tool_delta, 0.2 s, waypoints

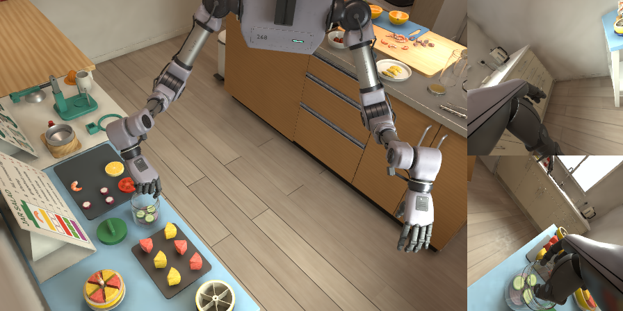R -239 1026 836, -9 98 -15, 78 -3 -63, 21, tips 15 22 124, 23 72 125, 5 44 64, -12 42 57, -28 39 52. L 533 969 670, 0 100 0, 15 0 99, 96, tips 15 12 123, 26 -105 124, 5 -106 125, -16 -106 122, -40 -102 103. Base. Camera 1144, 3 71 70, 100 -4 0

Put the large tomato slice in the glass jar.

R499500495500500500502t500498500i500500500m500500506r500498508l501498506 B500500500
